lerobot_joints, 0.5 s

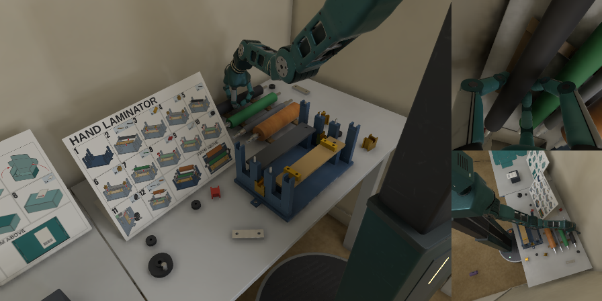R joints 3 35 48 16 -46 154, 629 -8 37, 0 0 -100, -96 -27 1, 29, tips 0 -41 153, 13 7 146, -12 7 146. Torso joints 738. Base. Camera -273 455 695, 69 -30 -66, -45 -89 -7
{"j1.pos": 3.1, "j2.pos": 35.2, "j3.pos": 48.3, "j4.pos": 16.3, "j5.pos": -46.3, "j6.pos": 154.0, "grip.pos": 20, "thumb_x.pos": 0.0, "thumb_y.pos": -40.5, "thumb_z.pos": 152.8, "index_x.pos": 12.9, "index_y.pos": 7.4, "index_z.pos": 146.3, "middle_x.pos": -11.8, "middle_y.pos": 6.8, "middle_z.pos": 145.5, "t1.pos": 738.3, "forward.pos": 0.0, "left.pos": 0.0, "turn_left.pos": 0.0}

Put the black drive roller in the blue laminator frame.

{"j1.pos": 2.6, "j2.pos": 34.7, "j3.pos": 63.1, "j4.pos": 14.8, "j5.pos": -71.2, "j6.pos": 135.7, "grip.pos": 10, "thumb_x.pos": 0.0, "thumb_y.pos": 3.5, "thumb_z.pos": 130.8, "index_x.pos": 8.5, "index_y.pos": -13.0, "index_z.pos": 138.4, "middle_x.pos": -11.5, "middle_y.pos": -11.1, "middle_z.pos": 141.0, "t1.pos": 738.5, "forward.pos": 0.0, "left.pos": 0.0, "turn_left.pos": 0.0}
